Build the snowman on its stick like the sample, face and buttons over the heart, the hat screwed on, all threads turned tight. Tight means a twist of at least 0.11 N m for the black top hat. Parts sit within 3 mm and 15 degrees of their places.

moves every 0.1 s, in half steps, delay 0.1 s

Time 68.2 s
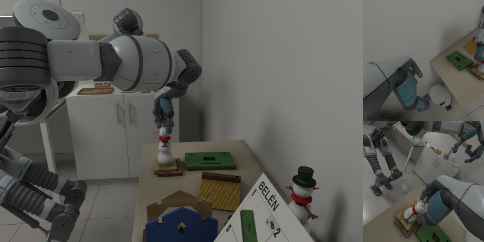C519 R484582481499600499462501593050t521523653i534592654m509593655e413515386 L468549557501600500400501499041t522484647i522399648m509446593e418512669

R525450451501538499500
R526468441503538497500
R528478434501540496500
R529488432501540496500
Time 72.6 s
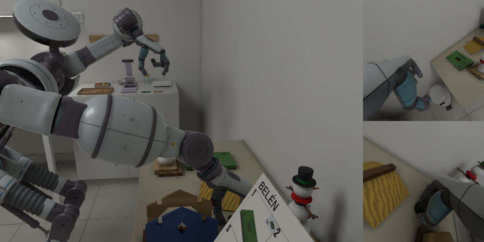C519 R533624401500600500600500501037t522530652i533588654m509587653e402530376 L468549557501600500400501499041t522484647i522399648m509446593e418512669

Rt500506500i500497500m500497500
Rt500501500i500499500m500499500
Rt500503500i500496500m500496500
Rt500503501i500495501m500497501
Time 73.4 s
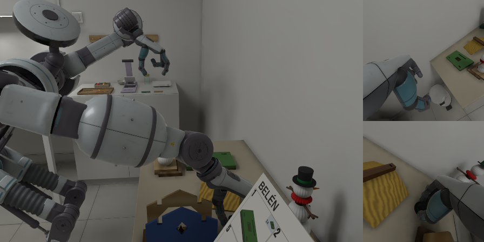C519 R533624401500600500600500501026t522534653i533581655m509581654e402530376 L468549557501600500400501499041t522484647i522399648m509446593e418512669

Rt500501500i500499500m500501500
Rt501505498i500498499m500499499
Rt502510497i500496498m500497498
Rt502510497i499495498m500496498
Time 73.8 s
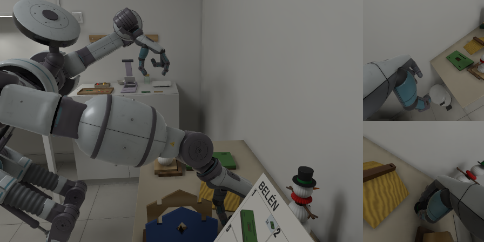C519 R533624401500600500600500501023t521536653i534579655m509580654e402530376 L468549557501600500400501499041t522484647i522399648m509446593e418512669

R500490500t501510497i499494498m500496498
R500470500t501510498m500495499
R499440507497492500500i499493499
R493414518496482499500t501511498e475502488
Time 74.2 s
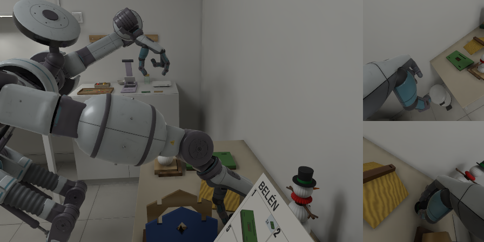C519 R533622401500600500600500501022t522537652i534579654m509579653e401530376 L468549557501600500400501499041t522484647i522399648m509446593e418512669

R485400531494472497500i499493498m500495498
R481402538493464496500t502513497m499494498
R481408541493460496500t502512497
R483414542493460496500
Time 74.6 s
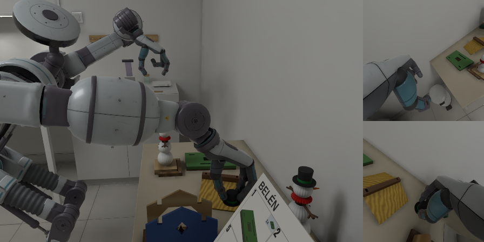C519 R531603406503600496598498518021t521537653i534579654m509579654e395530373 L468549557501600500400501499041t522484647i522399648m509446593e418512669

R483416542493460496500t501511497m500496498
R481418541493460493500
R480422539496460493500
R478432538497460494500
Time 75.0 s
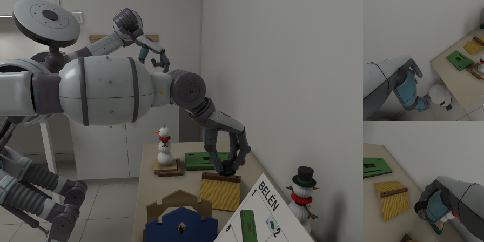C519 R527586414509599491589496545021t522537653i534579654m509579654e392530372 L468549557501600500400501499041t522484647i522399648m509446593e418512669

R480440539497460497500t502513497i499493498m500495499
R480452539499458499500
R478462541500458500500
R477474539500460500500
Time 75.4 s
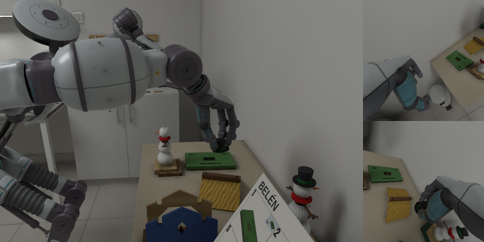C519 R523572423515599493570494571021t522537653i534579654m509579654e392529372 L468549557501600500400501499041t522484647i522399648m509446593e418512669

R477482539500460500500t502511497
R477492536501458501500
R477498536501458504500
R477502536501460504500t501510497i499494498m500496498
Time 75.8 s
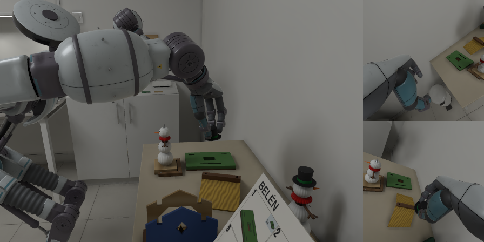C519 R519569430517598497551494586021t522537653i534579654m509579654e394528373 L468549557501600500400501499041t522484647i522399648m509446593e418512669

R477502539500460506500
R476504538500460506500
R476502538500458503500t501512497i499493499
R476502538500458503500t502513497m500495499
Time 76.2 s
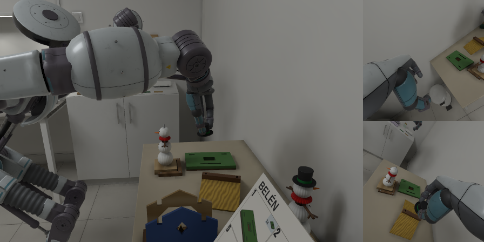C519 R513569439515599502521495598021t522537653i534578654m509579654e399525376 L468549557501600500400501499041t522484647i522399648m509446593e418512669

R476500538499460504500i499493498
R477502536499460504500
R477502539499460504500t501511497
R476500538499460504500m500496498
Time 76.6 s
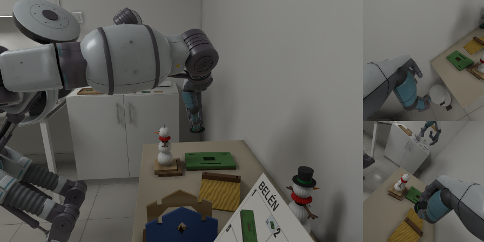C519 R508569447512599505492496600021t522537653i534578654m509579654e405521380 L468549557501600500400501499041t522484647i522399648m509446593e418512669

R476500538499460504500i499494498
R477500536499460501500
R477500536499460501500
R476500538497460503500
